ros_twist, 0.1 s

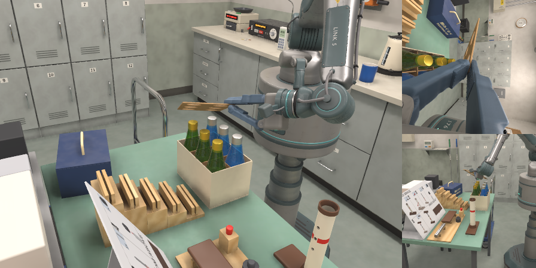R 522 176 314, 33 -91 -26, -28 -35 89, 2. Base. Camera 1034 752 628, -52 -72 -46, -82 58 3

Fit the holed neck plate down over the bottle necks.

twist: {linear: {x: -0.078, y: 0.036, z: -0.095}, angular: {x: -0.52, y: 0.12, z: 0.47}}
gripper: {position: 0.000}
cmd_vel: {linear: {x: 0.000, y: 0.000}, angular: {z: 0.00}}
